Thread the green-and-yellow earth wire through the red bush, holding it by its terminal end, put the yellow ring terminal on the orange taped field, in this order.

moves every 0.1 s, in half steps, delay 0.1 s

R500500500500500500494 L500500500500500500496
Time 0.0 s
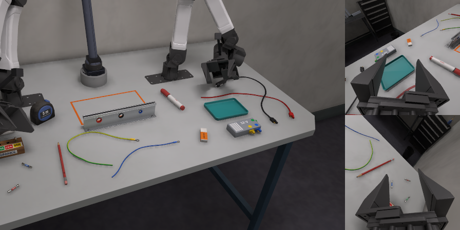C536 R420651434567542439474436428075 L559653526491533406406529520075

R505492503498498504500 L500496496501506494500
R517482506493492510494 L496490489502514486495
R532468517487484518500 L490476480504530471500
R553452529482474529493 L478458470507548452496
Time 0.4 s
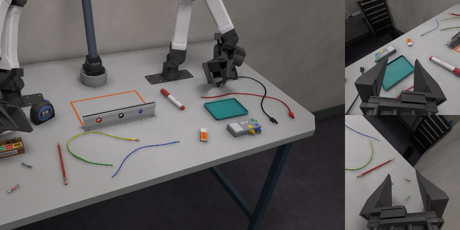C536 R421650435568543440476436427063 L558652525488533406408531523066

R567446540474466537500 L469450462507564437500
R576452555471458544494 L460450457508576431497
R577476573470454550500 L451460453504584429500
R571502585472452555494 L449476452503588431496
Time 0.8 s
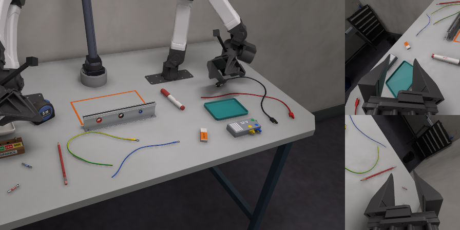C536 R432641440572544446498424435050 L556645519473540412429553546059

R562518595469452558500 L447498453501590432500
R550524596464450558494 L448520456498592433496
R542522596461450557500 L449536459493594433500
R532518592455448554496 L450540461488596431496
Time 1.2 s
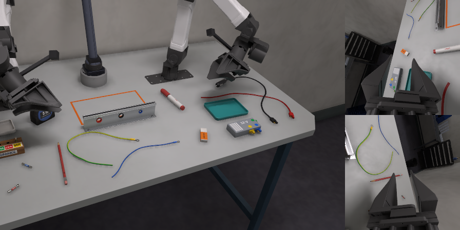C536 R442643454573554458529420448038 L549644511454548426469570565051

R523514592452448553500 L451538462482598430500
R515512593450446552500 L456532462477598430496
R505512590447446548500 L459526461474600433500
R496514591445446547500 L460524462471600434496
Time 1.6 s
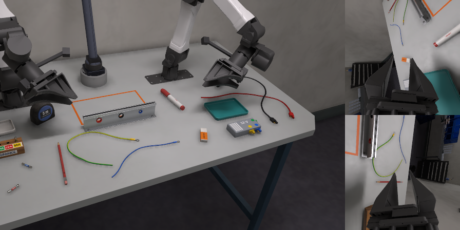C536 R447645467572560466554420474034 L542647505441557443517578560043

R484526587446444546500 L461524460469602437500
R472540584446444546500 L459526459468604441497
R462550577446444546500 L458526458466604445500
R457556570447446544500 L456526458465606447496
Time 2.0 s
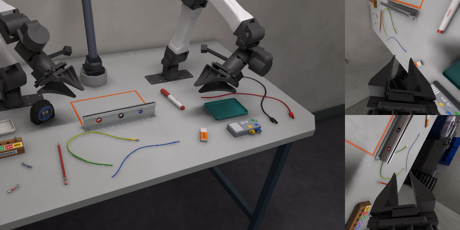C536 R448648480570565471569428506034 L535648498436566460558575532036

R454556556451452539500 L453522459464606450500
R455552541460462534500 L452518456463606452500
R458548525469474530500 L447518453461608456500
L442518449460608457500
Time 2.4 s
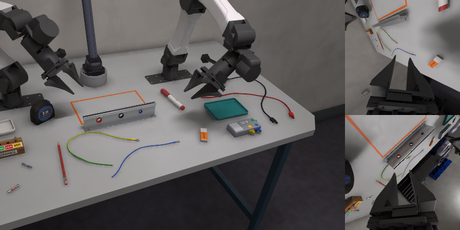C536 R445651488568568473573439532034 L528650492436572475576565494032

L438522449461610460500
L433528449460610462500
L428534445459610464500
L425540439457612465500
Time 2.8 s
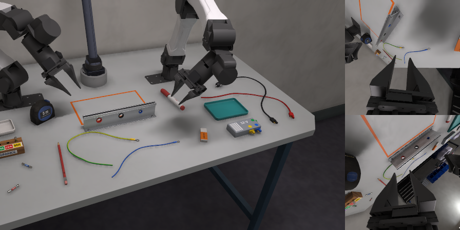C536 R443653489566570471575446538034 L517651483440580491569545443032

L418546434453612467500
L411550430453614469500
L403554433452614471500
L395556436451614473500
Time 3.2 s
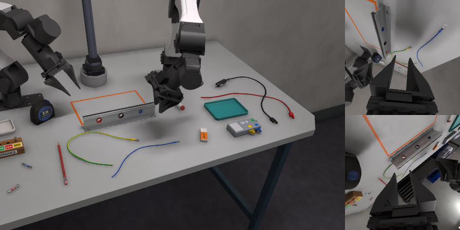C536 R443653489565570471575446539034 L503656477448586502538525411032

L392556439454610476500
L394554442456600480500
L409558449465582484500
L433562458475562488500
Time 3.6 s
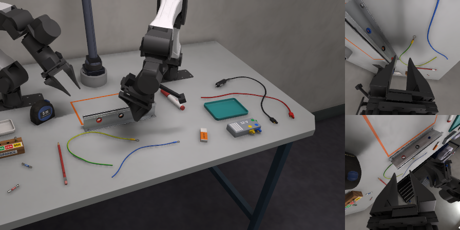C536 R443653489565570471575446539034 L488663472458590509496508400032

L458562467484540491500
L480558477493520492500
L492546483
L499534488498502495500
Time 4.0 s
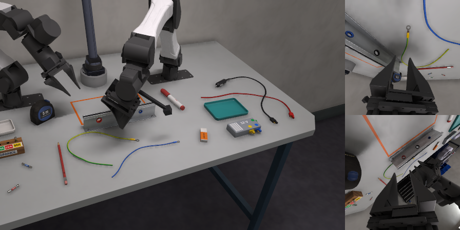C536 R443653489565570471575446539034 L482669470462592510481503402032

hold
hold
hold
hold
L503526503504500495495
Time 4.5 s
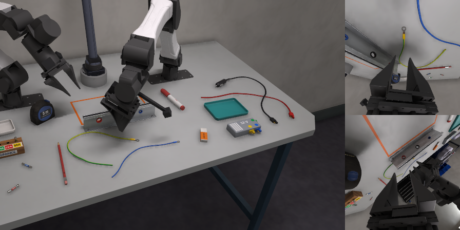C536 R443653489565570471575446539034 L482669468462592508481501402032

L499532506507500494500
L496540509510498493500
L489550510510496492495
L482560510511494490500
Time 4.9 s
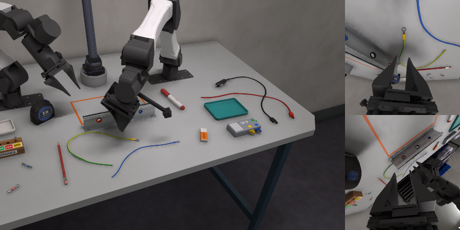C536 R443653489565570471575446539034 L482670469462592509481502402022

L478562510
L478564510509494491500
L483562508
L491560505
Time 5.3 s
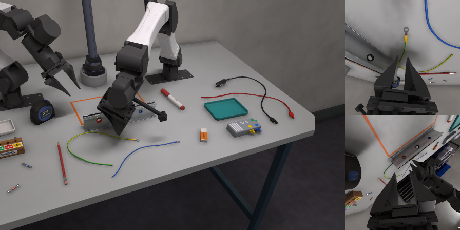C536 R443653489565570471575446539034 L479675470465593511483505402022

L495558502
L497554501
L500550500
L502544501
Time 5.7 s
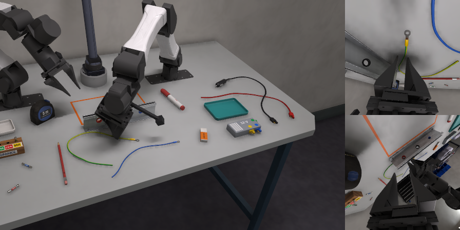C536 R443653489565570471575446539034 L478679470465593512484506401022

L501542503
L501542503504500495495
hold
L502542505504500495495
hold
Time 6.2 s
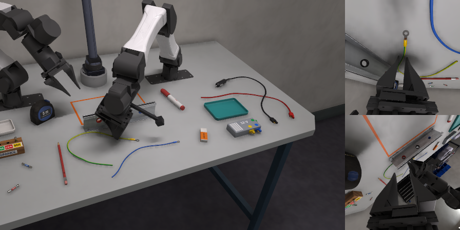C536 R443653489565570471575446539034 L478679469465593510484505401013

L502542510507500494496
hold
L503540512509500495497
hold
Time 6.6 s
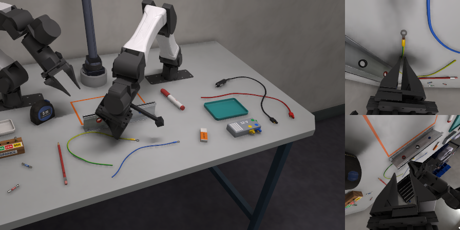C536 R443653489565570471575446539034 L477679468465593509484504401003

L504540515509500495497
hold
hold
hold
R494520504500500504500 L509530509510492498500
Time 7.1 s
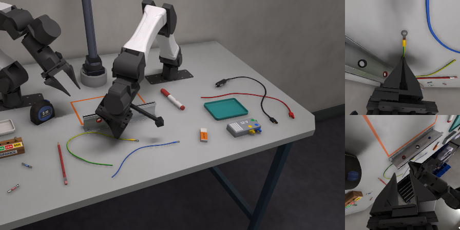C536 R443653489565570471575446539034 L477679468464593509484504401001

R500526504501502503500 L512518503511486501505
R511536509 L513502495513474506500
R522546515501502498500 L510482487515460511505
R532552517 L509460476514446517500
R538556518499506493500 L503440464510434522500
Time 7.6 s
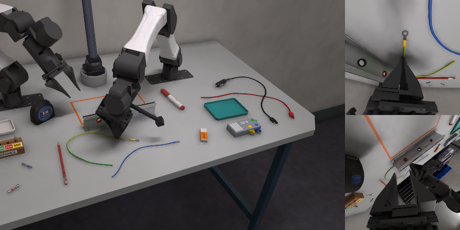C536 R443657490564572473575447539034 L479679468463592509492506401002

R541556517 L498432466510424527500
R544554514500508491500 L489436475513418530500
R546548510 L484444482514412531500
R543540507499508488500 L482446481514408533500
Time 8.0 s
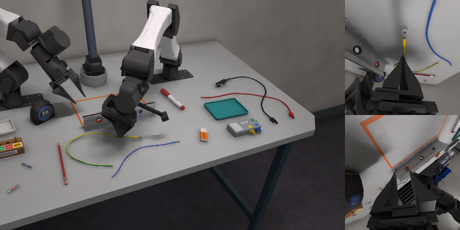C536 R447665494564572473575448540034 L480674464454589502520512403002

R540532505 L482452483515406534500
R536524503 L482462481515404534500
R531520503 L482472476515402534500
R527518504 L484480473514402533500
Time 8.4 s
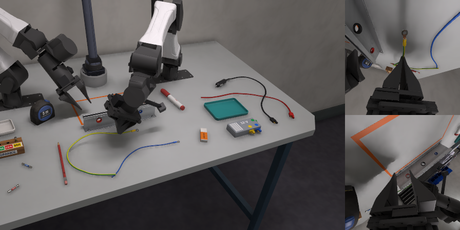C536 R451671495565571473575446539034 L479670463447584490552522417002

R523516502 L486480469512402532500
R517514501 L485476465510400531500
L488474459508400530500
L491472458506400529500
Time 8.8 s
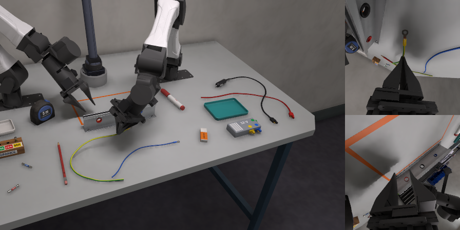C536 R453672496566570472574445538034 L478672463445580477576536445002

R504506500499504497500 L487474461506402529500
L483478466506406529500
L480482467507408528500
L479486468507412528500
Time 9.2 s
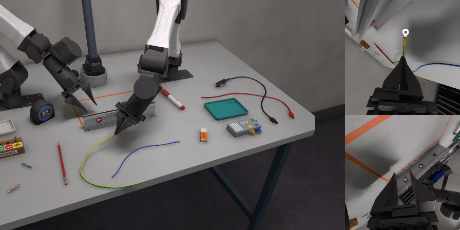C536 R454672496567568471574444538034 L476672462448578464585545475002

L482488467505414527500
L481488469505416527500
L485488471504418524500
L489486471504422524500
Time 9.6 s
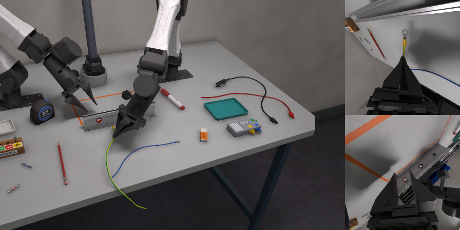C536 R454672496567568471574444538034 L474674461457576452583554511002

L493484472502432521500
L494482475499444517500
L497480479496458514500
hold
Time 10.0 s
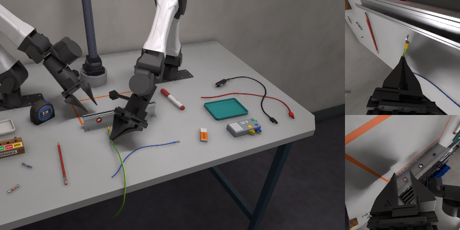C536 R454672496567568471574444538034 L473675459465576445573559535002

hold
hold
hold
L498480495
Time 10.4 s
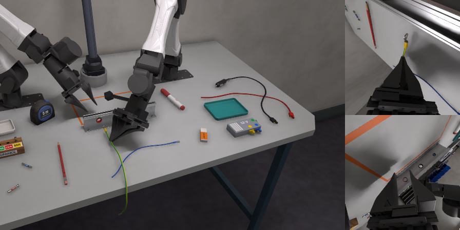C536 R454672496567568471574444538034 L473675457468575442568561541002

hold
hold
hold
hold
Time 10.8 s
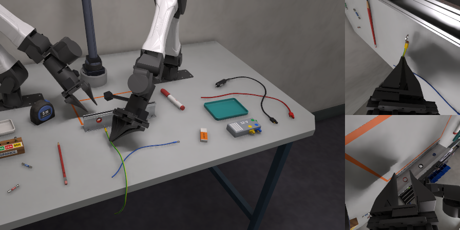C536 R454672496567568471574444538034 L473675457469575441568561541002

hold
hold
hold
hold
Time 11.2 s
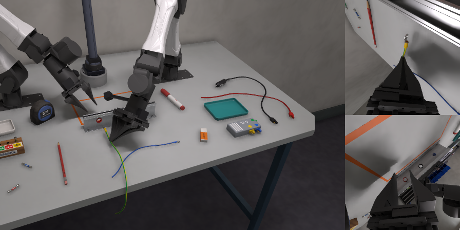C536 R454672496567568471574444538034 L473675457469575441568561541002

hold
hold
hold
hold
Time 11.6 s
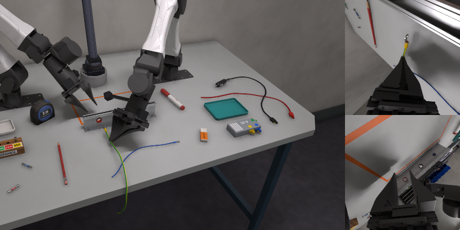C536 R454672496567568471574444538034 L473675457469575441568561541002

hold
hold
hold
hold
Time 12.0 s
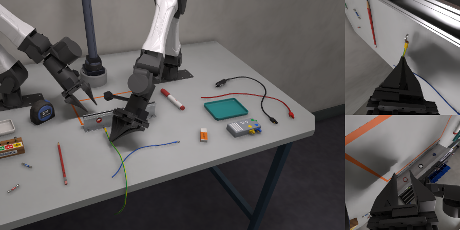C536 R454672496567568471574444538034 L473675457469575441568561541002

hold
hold
hold
hold
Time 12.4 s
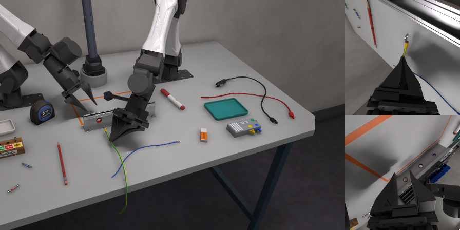C536 R454672496567568471574444538034 L473675457469575441568561541002

hold
hold
hold
hold
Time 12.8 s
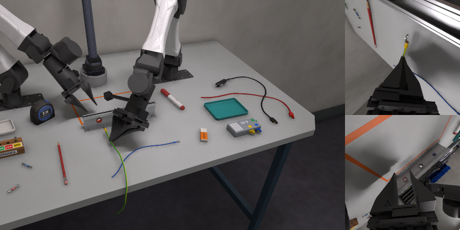C536 R454672496567568471574444538034 L473675457469575441568561541002

L497486503496498500500
L494492508
L488494512
L482494516
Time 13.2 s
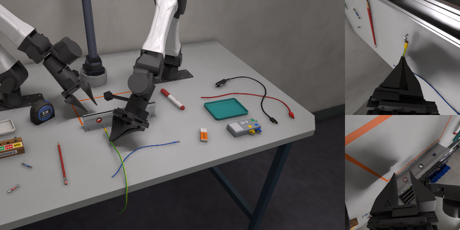C536 R454672496567568471574444538034 L473675457469575441568561542002

L475492517
L474490514
L475486511
L481484507492498503500
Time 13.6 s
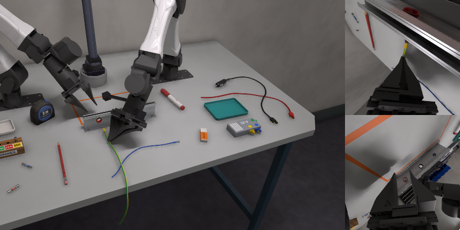C536 R454672496567568471574444538034 L471677460469576442568560542002

hold
hold
hold
hold
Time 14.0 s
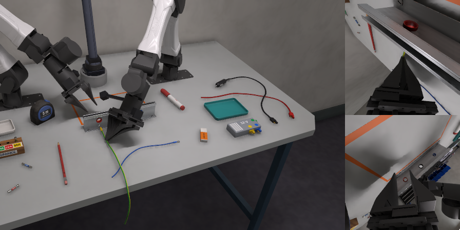C536 R454672496567568471574444538034 L470678461469575442568560542002

hold
hold
hold
L500482500494498504500
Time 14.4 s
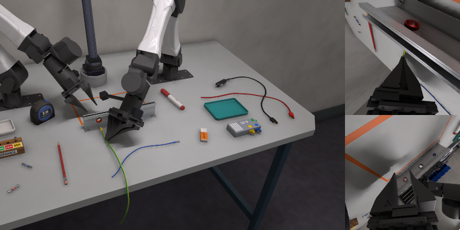C536 R454672496567568471574444538034 L469677461469575441568561542002

L506480501
L509476504495496506500
L510474507494496508500
L507470510
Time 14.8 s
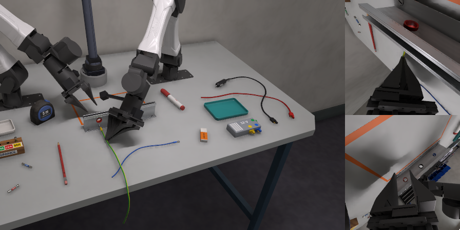C536 R454672496567568471574444538034 L470677461469575441567561542002

L502470510492498507500
L493472510
L485476509
L483480508494502504500
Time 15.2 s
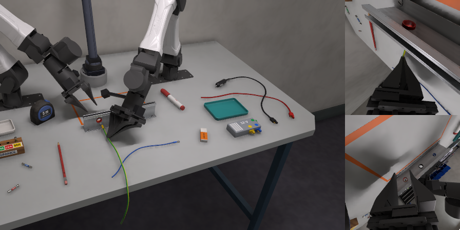C536 R454672496567568471574444538034 L471676462469574440566562542002

L487482505
hold
hold
hold
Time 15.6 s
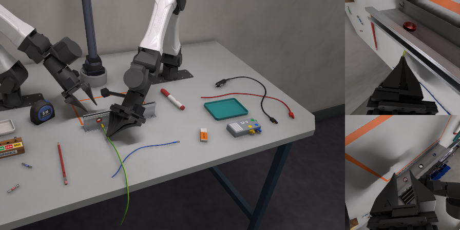C536 R454672496567568471574444538034 L470676463468573440566562541002

hold
hold
L491482505494502504500
L490482507494504504500
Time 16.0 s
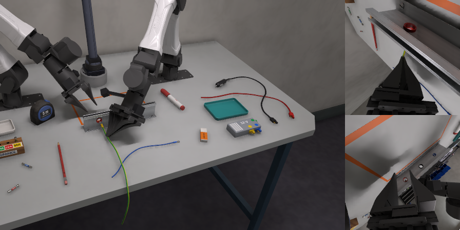C536 R454672496567568471574444538034 L470676463468573440566562541002

L487482509493504506500
L483482512494504508500
L480482515
L478482519495504506500
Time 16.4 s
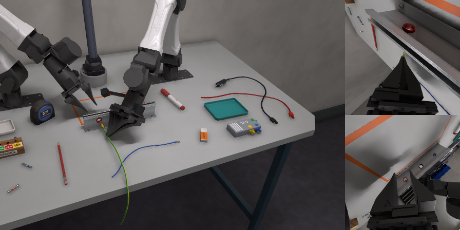C536 R454672496567568471574444538034 L470676464468573439566563541002

L475482526499504506500
L474484532502506505500
L473492534508510506500
L474500532515514505500
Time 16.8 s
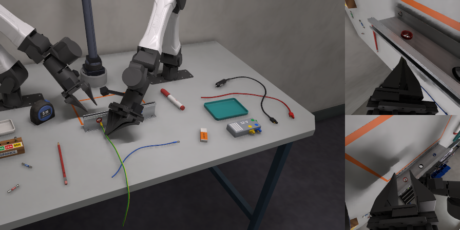C536 R454672496567568471574444538034 L468675466467573440566563540002

L473508534522518504500
L473510534527520504500
L476506529529522504500
L481508527529520504500
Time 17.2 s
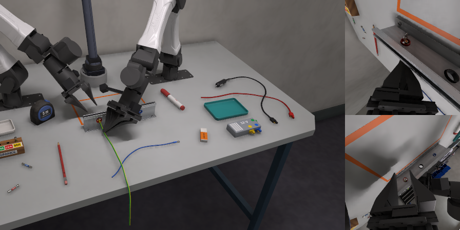C536 R454672496567568471574444538034 L466675469463576446567562541002

L486514535531520505500
L491516540531518505500
L489514539529516504500
L490512531524514505500
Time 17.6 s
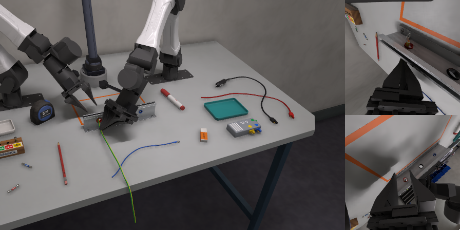C536 R454672496567568471574444538034 L464675471459579455569559541002

L492508523
hold
hold
hold
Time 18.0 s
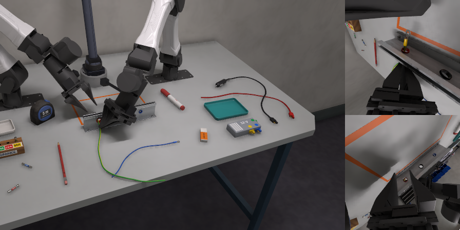C536 R454672496567568471574444538034 L463676473457582462570557543002

hold
L499506502
hold
hold
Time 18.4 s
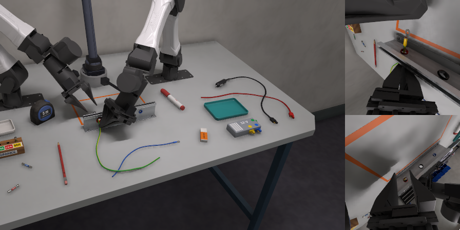C536 R454672496567568471574444538034 L463676474456582463570557543002

R499510488498504499500
R501510478494508499497
R507510466489512495500
R512512455485514493500
